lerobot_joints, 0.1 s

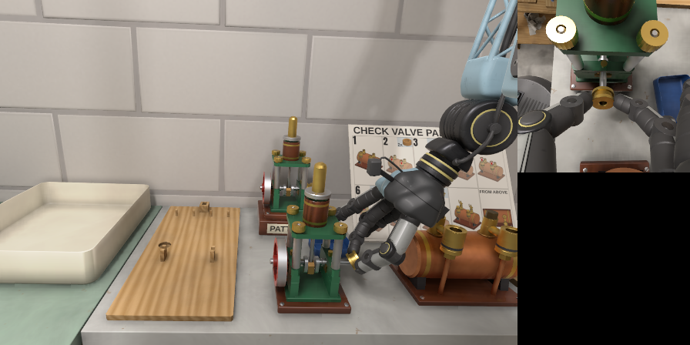R joints -7 60 12 124 93 22 -100, 466 283 81, -15 51 -85, 95 32 2, 25, tips 0 -26 176, 30 107 171, 0 22 178, -30 94 176. Torso joints 775. Base. Camera -63 310 376, 91 29 -29, 32 -95 4
{"j1.pos": -6.5, "j2.pos": 59.5, "j3.pos": 11.6, "j4.pos": 124.3, "j5.pos": 92.8, "j6.pos": 21.9, "j7.pos": -99.6, "grip.pos": 16, "thumb_x.pos": 0.0, "thumb_y.pos": -26.0, "thumb_z.pos": 175.6, "index_x.pos": 30.3, "index_y.pos": 107.4, "index_z.pos": 170.7, "middle_x.pos": 0.0, "middle_y.pos": 22.1, "middle_z.pos": 177.8, "ring_x.pos": -30.3, "ring_y.pos": 94.5, "ring_z.pos": 176.1, "t1.pos": 775.2, "forward.pos": 0.0, "left.pos": 0.0, "turn_left.pos": 0.0}

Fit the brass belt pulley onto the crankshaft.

{"j1.pos": -6.5, "j2.pos": 60.1, "j3.pos": 11.6, "j4.pos": 124.0, "j5.pos": 93.3, "j6.pos": 21.9, "j7.pos": -100.2, "grip.pos": 7, "thumb_x.pos": 0.0, "thumb_y.pos": -11.2, "thumb_z.pos": 170.7, "index_x.pos": 30.3, "index_y.pos": 107.6, "index_z.pos": 170.6, "middle_x.pos": 0.0, "middle_y.pos": -1.8, "middle_z.pos": 167.9, "ring_x.pos": -30.3, "ring_y.pos": 94.2, "ring_z.pos": 176.0, "t1.pos": 775.2, "forward.pos": -0.1, "left.pos": 0.0, "turn_left.pos": 0.0}
